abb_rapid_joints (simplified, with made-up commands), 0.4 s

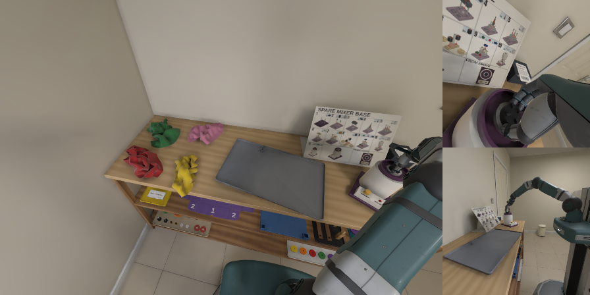R joints 40 52 61 30 1, 635 -470 180, 0 1 -100, 75 -66 0, 30, tips 14 22 123, 24 68 124, 7 67 124. Torso joints 686. Base. Camera 18 191 779, 69 15 -71, 21 -98 0
MoveAbsJ [40.5,51.6,61.4,30.2,0.8], v10, fine, tool0;
g_MoveTo 30.2;
Set_thumb [13.9,22.2,123.4];
Set_index [23.9,68.0,124.5];
Set_middle [6.5,66.9,124.4];
Set_torso [685.6];
Set_base [0.0,0.0,0.0];

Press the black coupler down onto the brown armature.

MoveAbsJ [40.6,49.7,60.7,32.2,0.6], v80, fine, tool0;
g_MoveTo 45.1;
Set_thumb [14.4,17.3,123.9];
Set_index [23.9,76.5,125.6];
Set_middle [6.7,77.2,125.6];
Set_base [0.1,0.0,0.0];
